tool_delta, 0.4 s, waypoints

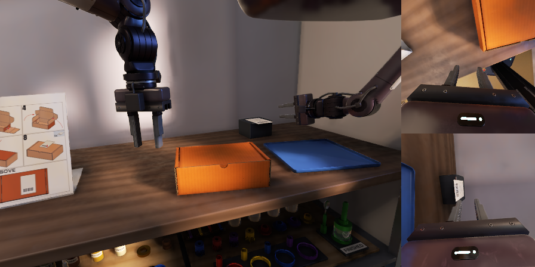R 327 158 883, -51 18 84, -9 -98 15, 30. L -128 140 477, 0 100 0, 97 0 -25, 42. Base. Camera 293, -1 26 97, 100 5 0

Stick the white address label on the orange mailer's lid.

R503458561500499500500 L500500500 B500500500
